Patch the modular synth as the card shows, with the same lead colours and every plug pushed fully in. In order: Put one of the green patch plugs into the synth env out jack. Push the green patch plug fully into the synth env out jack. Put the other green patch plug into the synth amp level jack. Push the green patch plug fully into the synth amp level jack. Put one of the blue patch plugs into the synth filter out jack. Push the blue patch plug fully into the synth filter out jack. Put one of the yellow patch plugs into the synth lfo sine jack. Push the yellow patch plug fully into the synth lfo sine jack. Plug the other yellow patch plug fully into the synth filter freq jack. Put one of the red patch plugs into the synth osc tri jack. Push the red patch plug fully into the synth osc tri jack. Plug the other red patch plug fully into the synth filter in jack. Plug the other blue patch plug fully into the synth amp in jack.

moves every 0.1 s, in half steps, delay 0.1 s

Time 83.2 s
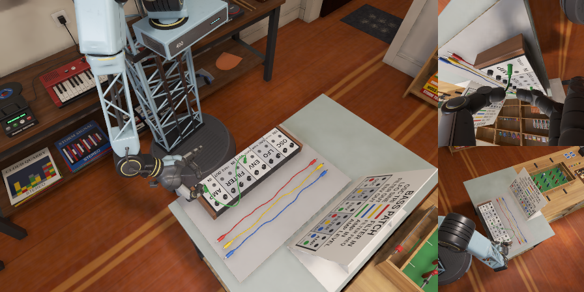C555 R473712360568573507490500599019t500478658i530619662m500520660r470625657e435555408

R496412507502534501500i500503497e491416564
R499434504502538501500i500503497
R500454500502538501500
R507474492506538502500
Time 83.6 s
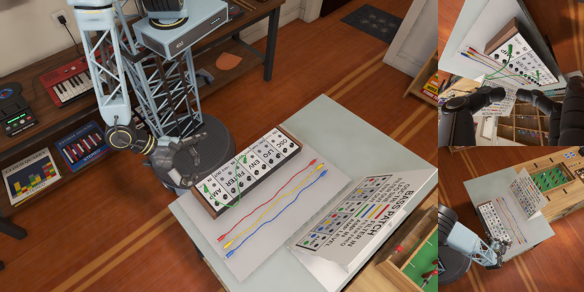C555 R472696361567574491515499599019t500478658i530616664m500520660r470625657e434540419

R511482483510538503500
R517488478511538503500
R516490474513538504500i500506495
R519492472513536504500
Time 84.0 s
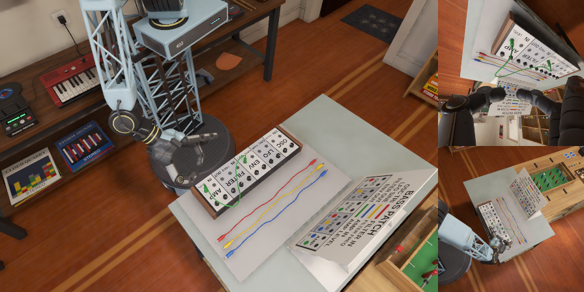C555 R474692358561576478541493591019t500478658i530616665m500520660r470625657e439536424

R520492466515536505500
R525492466516536503500i500505496
R525494466514536502500i500505496
R525496466514536502500i500505496
